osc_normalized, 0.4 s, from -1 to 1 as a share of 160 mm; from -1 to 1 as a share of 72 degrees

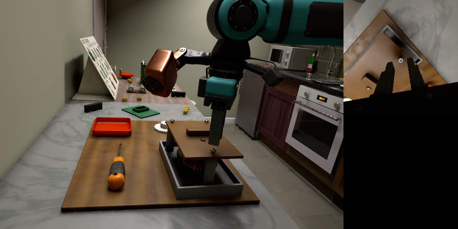R 684 58 146, -1 0 -100, 30 95 0, 26. Camera 775 509 334, 0 -95 -32, -100 -4 9

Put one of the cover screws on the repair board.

[-0.003, -0.002, -0.041, 0.000, -0.002, 0.003, 0.59]
